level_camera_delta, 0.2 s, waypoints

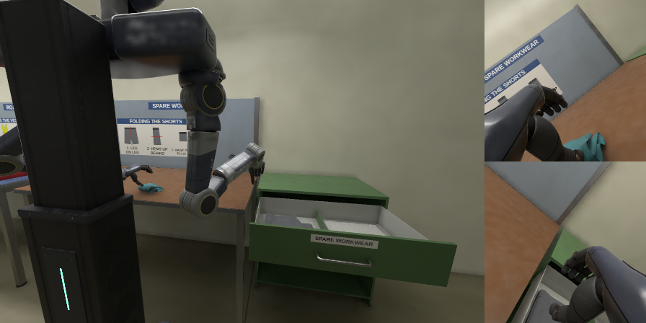R 62 254 904, 5 94 34, 13 -34 93, 52, tips 15 14 124, 21 80 125, 4 80 125, -12 81 122, -28 83 110. L -558 293 1016, 31 71 64, -32 71 -63, 73, tips 15 -3 124, 21 -90 125, 4 -90 125, -12 -91 122, -27 -92 108. Base. Camera 1199, 0 18 98, 100 -1 0

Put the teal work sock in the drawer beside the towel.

R501500500500500500499t500500500i500500500m500500500r500500500l500500500 L501500500500500500500t500500500i500500500m500500500r500500500l500500501 B499514500
